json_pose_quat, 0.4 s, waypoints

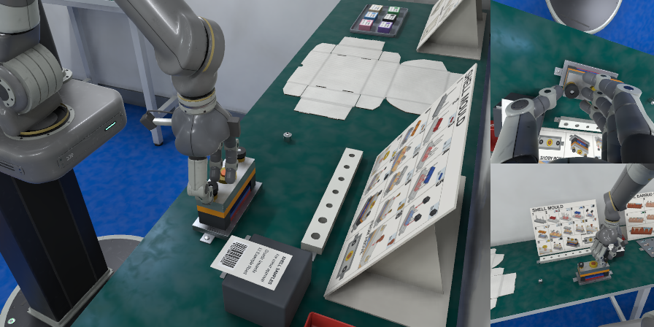R 482 10 119, -2 8 -100, -28 96 8, 34, tips 0 -30 176, 30 26 178, 0 27 179, -30 27 178. Camera 870 -525 670, -40 68 -61, 88 47 -5
{"arm": {"position": [0.482, 0.010, 0.119], "rotation": [0.007, 0.139, -0.989, -0.040], "gripper": 0.034, "thumb": [0.000, -0.030, 0.176], "index": [0.030, 0.026, 0.178], "middle": [0.000, 0.027, 0.179], "ring": [-0.030, 0.027, 0.178]}}

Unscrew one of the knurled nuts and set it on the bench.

{"arm": {"rotation": [-0.008, -0.231, -0.972, -0.039], "gripper": 0.033, "thumb": [0.000, -0.029, 0.176], "middle": [0.000, 0.028, 0.179]}}
